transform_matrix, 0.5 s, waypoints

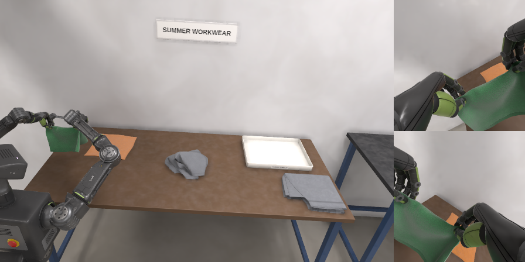R 599 -36 277, 25 19 -95, 95 13 27, 0, tips 18 46 122, 21 61 126, 4 57 124, -12 53 122, -27 55 110. L 586 118 276, 27 -17 -95, -96 -6 -27, 1, tips 20 -44 122, 25 -60 126, 4 -59 125, -13 -53 121, -27 -55 109. Base. Camera -759 -790 1154, 85 5 -52, 8 -100 5
right matrix: -0.175 0.953 0.248 0.599 0.974 0.130 0.188 -0.036 0.147 0.274 -0.950 0.277; gripper: 0.000; thumb: 0.018 0.046 0.122; index: 0.021 0.061 0.126; middle: 0.004 0.057 0.124; ring: -0.012 0.053 0.122; little: -0.027 0.055 0.110
left matrix: 0.009 -0.962 0.273 0.586 -0.984 -0.057 -0.167 0.118 0.176 -0.267 -0.947 0.276; gripper: 0.001; thumb: 0.020 -0.044 0.122; index: 0.025 -0.060 0.126; middle: 0.004 -0.059 0.125; ring: -0.013 -0.053 0.121; little: -0.027 -0.055 0.109
base: 0.000 0.000 0.000

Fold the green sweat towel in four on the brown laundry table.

right matrix: -0.177 0.951 0.254 0.647 0.973 0.130 0.190 -0.005 0.147 0.281 -0.948 0.257; thumb: 0.021 0.077 0.103; index: 0.020 0.036 0.115; middle: 0.005 0.048 0.120
left matrix: 0.010 -0.960 0.279 0.630 -0.984 -0.059 -0.166 0.148 0.176 -0.273 -0.946 0.257; gripper: 0.000; thumb: 0.021 -0.077 0.102; index: 0.020 -0.037 0.115; middle: 0.004 -0.048 0.120; ring: -0.013 -0.053 0.122; little: -0.028 -0.056 0.109
